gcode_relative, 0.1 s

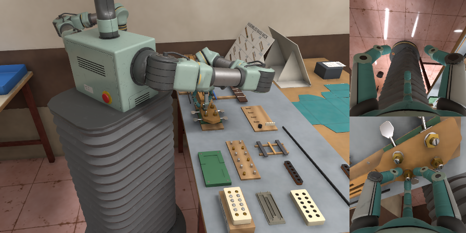R 409 -132 56, 0 0 -100, -98 20 0, 27, tips 0 -22 146, 19 11 146, -19 11 147. L 380 373 188, 0 -1 -100, 98 -18 0, 80, tips 0 48 147, 42 -24 146, -41 -24 146. Base. Camera -516 -736 709, 64 54 -55, 64 -77 -2

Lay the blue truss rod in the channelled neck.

T1 G91 G1 X0.0 Y0.0 Z8.9 A0.0 B0.0 C0.0 S27.0
